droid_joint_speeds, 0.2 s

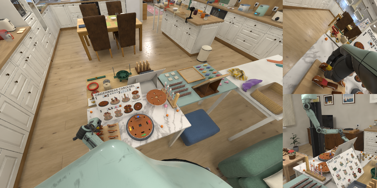R joints -107 18 72 -31 -66 40, -3 590 68, 17 -6 -98, 33 94 0, 25, tips 20 34 149, 30 78 150, 8 78 150, -14 49 80. Torso joints 780. Base. Head 54 50. Camera 76 68 976, 38 52 -77, 81 -59 0

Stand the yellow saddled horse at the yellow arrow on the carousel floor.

[0.00, 0.00, 0.00, 0.00, 0.00, 0.00, 0.85, -0.001, 0.022, 0.000, 0.000, -0.023, 0.000, 0.000, -0.028, 0.000, 0.000, 0.000, 0.000, 0.000, 0.000, 0.000, 0.00, 0.00, 0.00]
